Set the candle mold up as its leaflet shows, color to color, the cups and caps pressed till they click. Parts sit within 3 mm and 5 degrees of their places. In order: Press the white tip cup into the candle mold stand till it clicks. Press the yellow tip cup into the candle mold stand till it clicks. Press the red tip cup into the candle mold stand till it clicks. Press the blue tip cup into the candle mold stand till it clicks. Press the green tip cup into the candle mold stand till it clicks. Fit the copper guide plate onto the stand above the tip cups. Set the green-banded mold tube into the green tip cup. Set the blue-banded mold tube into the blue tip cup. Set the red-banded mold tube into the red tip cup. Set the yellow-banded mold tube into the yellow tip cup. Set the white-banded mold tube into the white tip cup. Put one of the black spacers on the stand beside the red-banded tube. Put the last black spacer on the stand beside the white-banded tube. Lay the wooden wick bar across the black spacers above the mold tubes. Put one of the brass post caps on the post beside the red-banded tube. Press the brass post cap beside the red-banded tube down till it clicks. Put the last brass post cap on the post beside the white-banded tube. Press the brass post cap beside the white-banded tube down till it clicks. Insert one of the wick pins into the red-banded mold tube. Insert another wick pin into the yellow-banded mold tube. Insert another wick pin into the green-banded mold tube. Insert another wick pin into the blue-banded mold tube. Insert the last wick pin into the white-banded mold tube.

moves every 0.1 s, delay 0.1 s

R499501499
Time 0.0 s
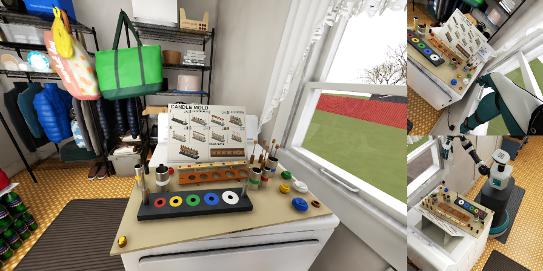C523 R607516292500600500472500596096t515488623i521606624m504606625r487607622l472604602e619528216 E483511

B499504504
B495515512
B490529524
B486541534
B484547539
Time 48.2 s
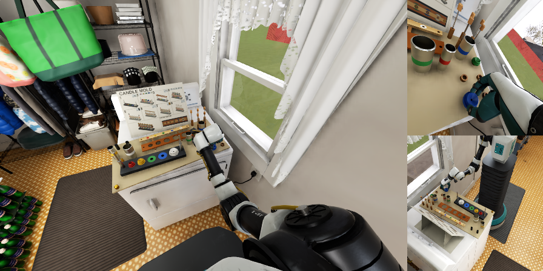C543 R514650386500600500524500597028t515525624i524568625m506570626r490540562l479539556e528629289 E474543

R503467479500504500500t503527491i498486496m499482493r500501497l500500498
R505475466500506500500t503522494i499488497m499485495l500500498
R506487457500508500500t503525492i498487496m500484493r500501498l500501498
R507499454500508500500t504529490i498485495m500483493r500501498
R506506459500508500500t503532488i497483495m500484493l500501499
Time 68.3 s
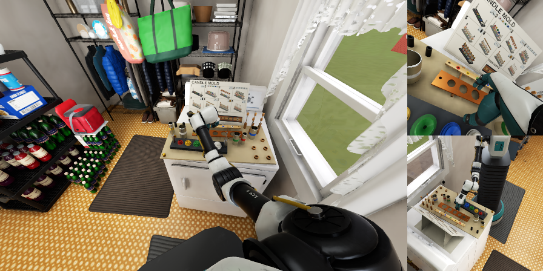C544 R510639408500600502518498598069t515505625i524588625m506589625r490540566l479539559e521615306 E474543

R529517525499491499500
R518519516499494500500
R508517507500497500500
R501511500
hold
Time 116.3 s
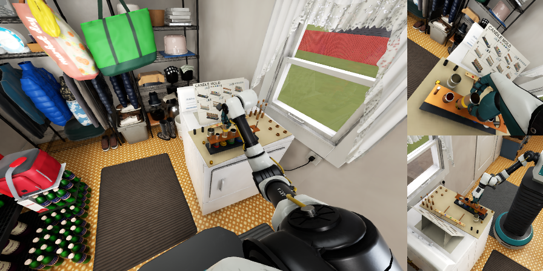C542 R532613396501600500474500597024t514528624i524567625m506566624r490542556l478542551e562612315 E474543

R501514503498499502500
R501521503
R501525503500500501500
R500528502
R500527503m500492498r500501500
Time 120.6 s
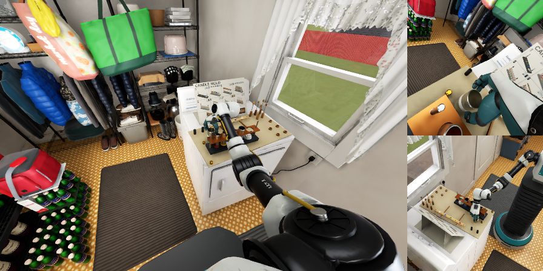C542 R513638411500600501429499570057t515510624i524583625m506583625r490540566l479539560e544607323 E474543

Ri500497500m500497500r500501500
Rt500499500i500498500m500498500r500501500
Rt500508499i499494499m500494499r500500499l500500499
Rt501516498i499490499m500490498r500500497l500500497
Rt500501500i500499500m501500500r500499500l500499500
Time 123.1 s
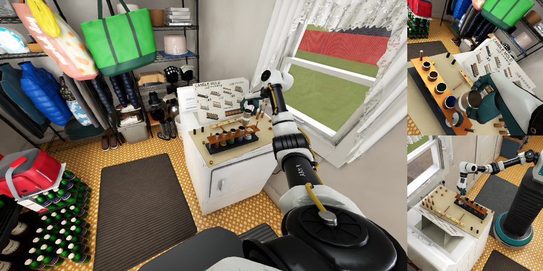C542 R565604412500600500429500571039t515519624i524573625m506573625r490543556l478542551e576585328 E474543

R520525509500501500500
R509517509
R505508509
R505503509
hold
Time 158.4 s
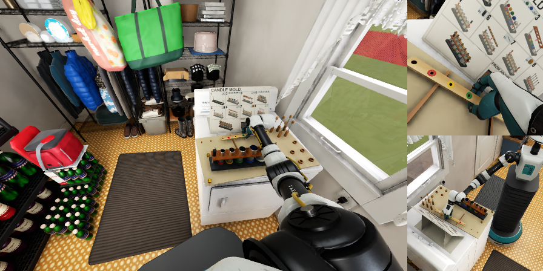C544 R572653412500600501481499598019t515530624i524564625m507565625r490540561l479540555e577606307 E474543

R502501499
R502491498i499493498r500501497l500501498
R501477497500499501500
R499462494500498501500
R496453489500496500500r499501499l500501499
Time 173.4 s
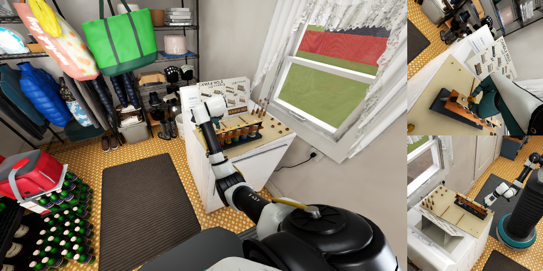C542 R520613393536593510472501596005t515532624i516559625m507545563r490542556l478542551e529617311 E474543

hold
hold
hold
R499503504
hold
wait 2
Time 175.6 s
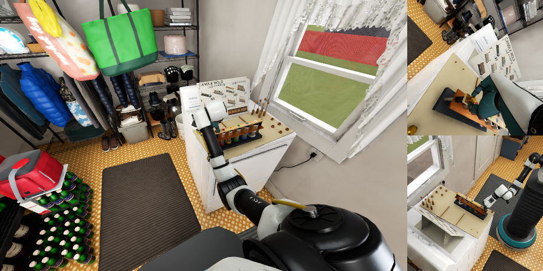C542 R520619393536593509471501596008t515530625i516561626m507545563r490542556l478542551e531620309 E474543

R500487504499500503500i499508500m500500504r501497503l501497503
R500489506499500506500t500497500i499505500m500500506r500499506l501498505
R501496508498500508500m500500506l500499503
R500500509497500510500r500500503l500500502
R500501509497499510500r500500502l500500502
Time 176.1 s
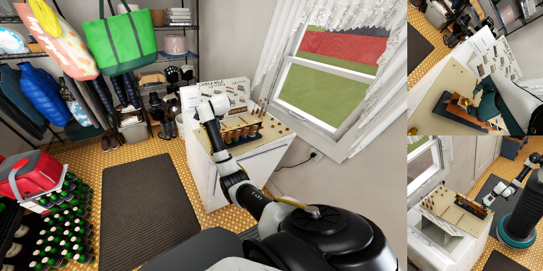C542 R520614395527596507472501596017t515525624i515569625m507545570r490540562l478539555e533617313 E474543

R500502508498499510500m500500502r500500502
R500502508498500510500r500500502
R500502508497500510500m500500502r500500502l501500502
R500503509497500510500r500500502
R500506509498500509500m500500502r500500502
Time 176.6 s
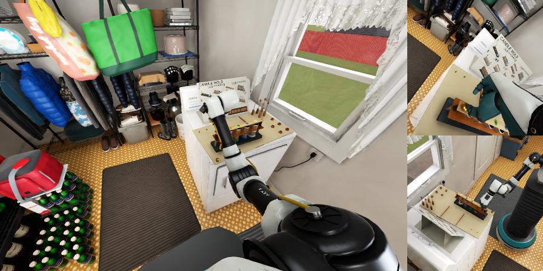C542 R519614397509600502471501596017t515525624i515569625m507544572r490540565l479539558e541614316 E474543

R500509508498500508500l500500501
R500513505m500499501
R500515503
R500521502
R500526503499499500500
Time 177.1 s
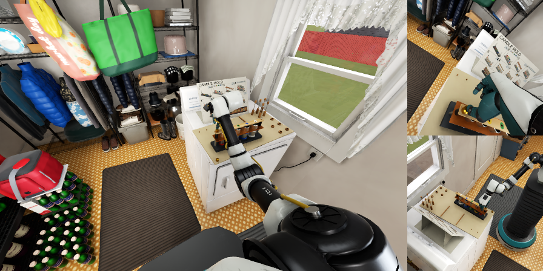C542 R519616400500600500472499596016t515526623i515569625m507544574r490540566l478539559e546614318 E474543

R500526504t500499501
R501525505
R500519505
R500511504t500498502
R500505503t500499502
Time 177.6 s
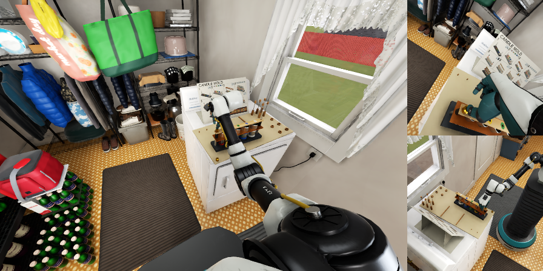C542 R519616401499600499472501596017t515525624i515569625m507544574r490540566l478539559e546613320 E474543

R500501502
R500500501
Rt500502500
hold
Rt500501499
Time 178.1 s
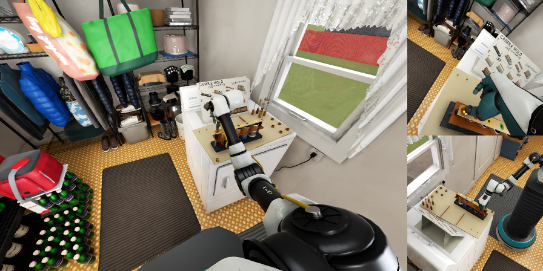C542 R519615399499600499471501596017t515524625i515569625m507544574r490540566l478539559e546613317 E474543

R500502502
R501499497500499500500
R502493486500497500500
R503492471500495499500
R504498456500492499500
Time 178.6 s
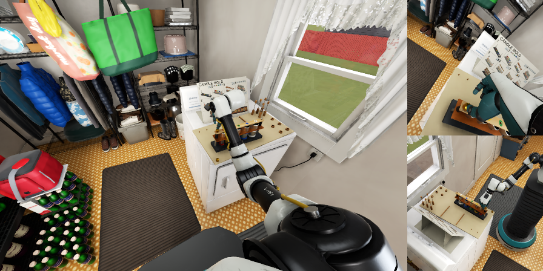C542 R519612392500600500468500595016t515525624i515569625m507544574r490540566l478539559e550615315 E474543

R505512451500491500500
R506527454500492500500
R506542465500494500500
R504552477499495500500
R502555487
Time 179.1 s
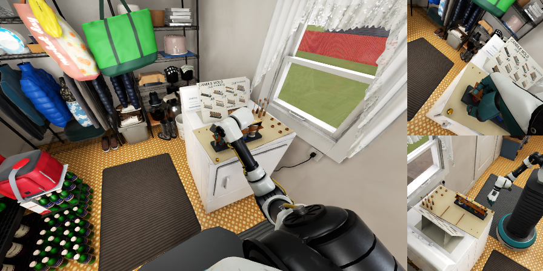C542 R521623372500600501458499591016t515525624i515569625m507543574r490540566l478539559e564623301 E474543

R500554494499498500500
R500546498
R501533501
R501520502
R501511502
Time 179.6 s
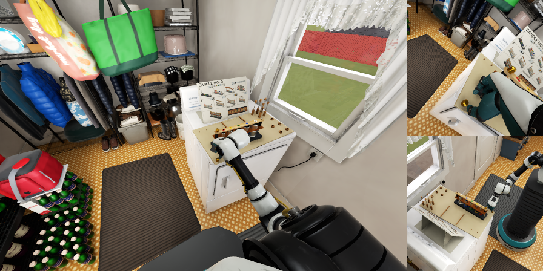C542 R521644369500600500456500590016t515525624i515569625m507543574r490540566l478539559e566630286 E474543

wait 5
R500502501
hold
hold
R501503502
hold
R501505502
R500512502
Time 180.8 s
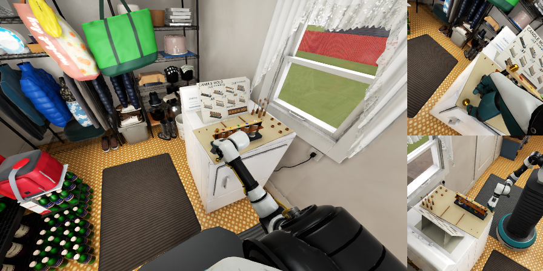C542 R521645368500600500456500590016t515525624i515569625m507543574r490540566l478539559e566630285 E474543

R500520501
R500522501500499500500
R501519501
hold
R500506502
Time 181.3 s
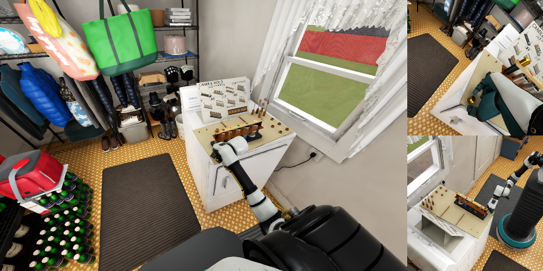C542 R521653368500600500455500589016t515525624i515569625m507543574r490540566l478539559e565631282 E474543

hold
hold
hold
Rt500512500i501489500
hold
Rt500508500i500491500
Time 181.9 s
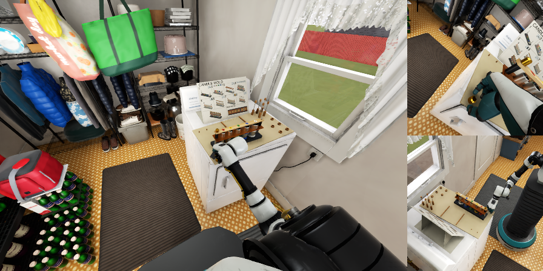C542 R521653368500600500455500589009t515530625i516564626m507543574r490540566l478539559e565631282 E474543

Rt500504498i500496498r500500499
Rt501509496i501490496m500500497r500500497l501501498
Rt502515494i503486494
R501495502m500500497r500500497l501500497
R501481503i502487496m500500497r500500497l500500498
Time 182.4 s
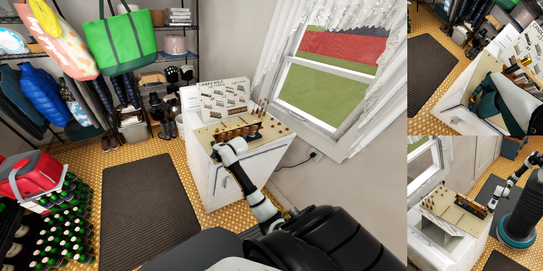C542 R521653368500600500455500589004t515533624i516560625m507544572r490540564l479540558e565631282 E474543

R505466506500501500500m500500497l500500498
R510458510500503500500m500500497r500500497l500500498
R518455516500505500500
R526460521499506500500i502486495m500500497r500501497l501501498
R533468527499508500500
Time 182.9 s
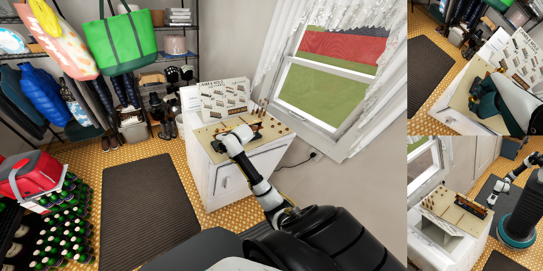C542 R526633372500600501460499592003t515534623i516561625m507544568r490540560l479540554e576622294 E474543

R538476531500510500500t501513496m500500497r500501497l500501498
R540482534500511500500
R541486535500512500500m500501498r500501498l500501498
R542488536500512500500
R542488536500512500500
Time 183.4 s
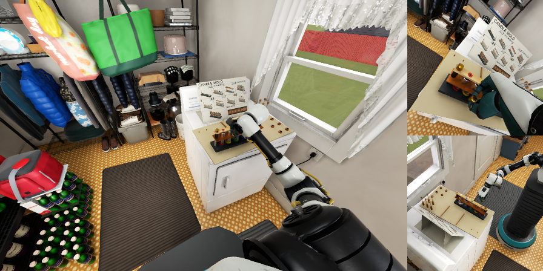C542 R544622386500600500476500597004t515533624i516561625m507544564r490541557l478541552e587609302 E474543

R543488537500512500500t502514496m500501499r499502499
R543488538500513500500
R544487539501513499500
R545486540501513499500
R544487540501513499500
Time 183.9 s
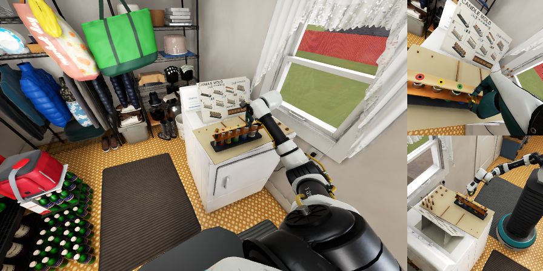C542 R566615403499600500498500600004t515533624i516560625m507546563r490543556l478542551e587601312 E474543

R545488540501513499500
R545491539501512500500
R544495537501512500500
R536506529500510499500
R524515519500506499500
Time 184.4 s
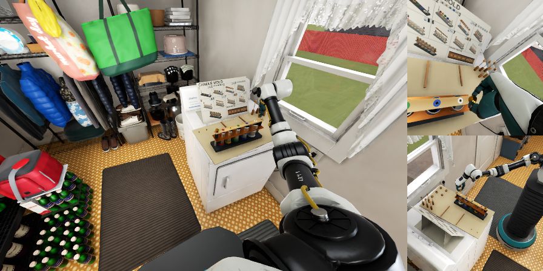C542 R588610421499600500520500598004t515533624i516561625m507546563r490543556l478542551e573588328 E474543

R513517512500503499500
hold
hold
hold
hold
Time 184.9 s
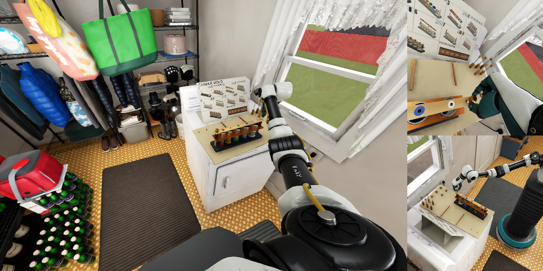C542 R592614423500600500524500597004t515533624i516560625m507546563r490543556l478542551e572587329 E474543

R504507508499501500500
R504512507497501500500
R504513507
R505513508
R505513507
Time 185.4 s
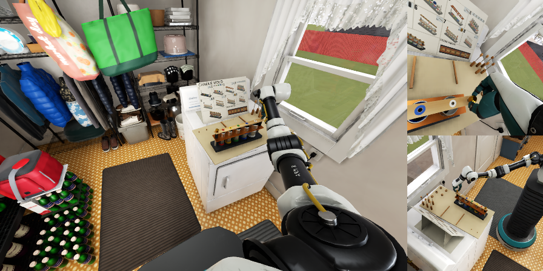C542 R591617423500600498524502597004t515533624i516560625m507546563r490543556l478542551e571587329 E474543

R505512507
R505509507
hold
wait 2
Rt501507498i501493498
R505503508t501500500i500499500
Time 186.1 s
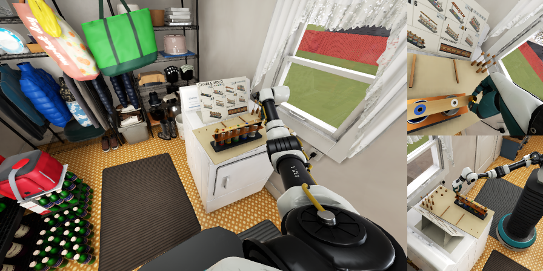C542 R591619423500600498524502597004t515534624i516561625m507546563r490543556l478542551e571588329 E474543

Rt500498500i500502500
R505503507t500496500i500504500
R505504507t500494500i500507500m500500502r500499502l500499501
Rt500494500m500498506r501496503l501497503
Rm499499506r500499505l500499504
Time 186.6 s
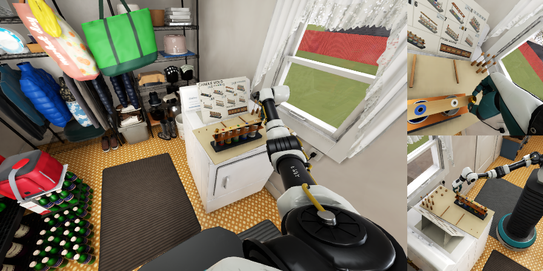C542 R591619423500600498524502597011t515529624i515565625m507546563r490543556l478542551e571588329 E474543

Rm499500506r500499504l500499503
R505504507m500500502r499501505
R505503507m500500502r500499505l500500503
R505497507500500500500m500500502
R503485507r500500502l500500503
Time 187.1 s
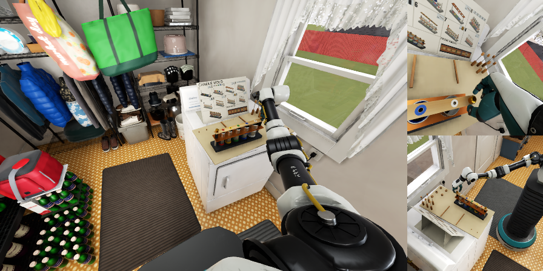C542 R591619423500600498524502597017t515525624i515569625m507544570r490541563l478540556e571588329 E474543

R491476505501500500500m500500502r500500501
R473477499m500500502l501500501
R462484494501500500500l501500501
R461492493m500500502
R469497494l500499501
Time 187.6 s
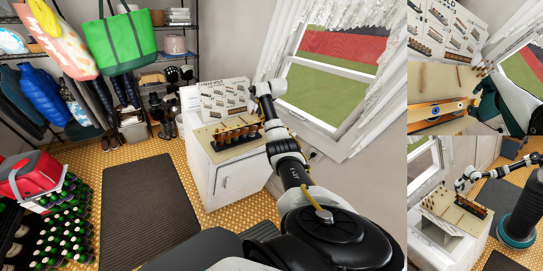C542 R581609420501600500523500597017t515525624i515569625m506544573r490540566l479540559e570591327 E474543

R477500497
R488500500500500500500
hold
hold
hold
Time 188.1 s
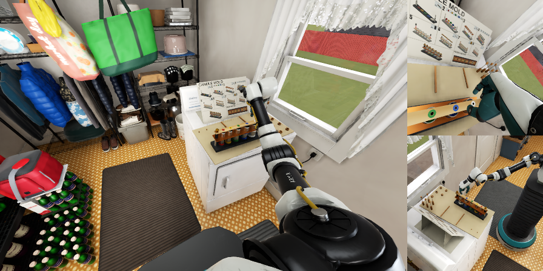C542 R571607417501600500523499597017t515525624i515569625m506544574r490540566l478539560e568596325 E474543

hold
hold
hold
B500494500
B500483501
B500471501
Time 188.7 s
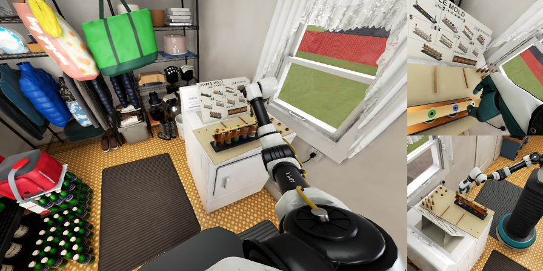C542 R571607417501600500523499597017t515525624i515569625m506544574r490540566l478539560e569596326 E474543

B501463502
B501459502
B501459502
B500465501
B501472504
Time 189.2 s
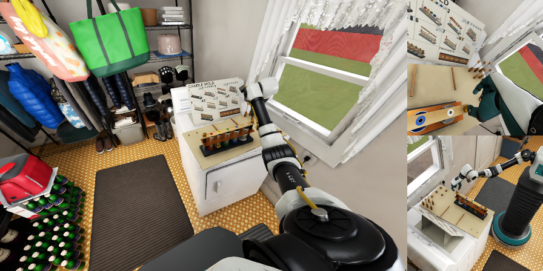C543 R571609414501600499523501597017t515525624i515569625m506544574r490540566l478539560e570596319 E474543

B501483505
R509495484
hold
R502497490
hold
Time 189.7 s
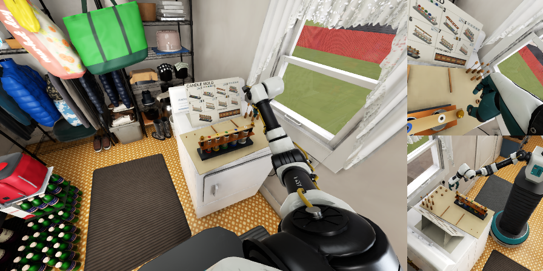C544 R573607409501600500523500597017t515525624i515569625m506544574r490540566l478539560e579597313 E474543

R502506504
hold
hold
hold
hold
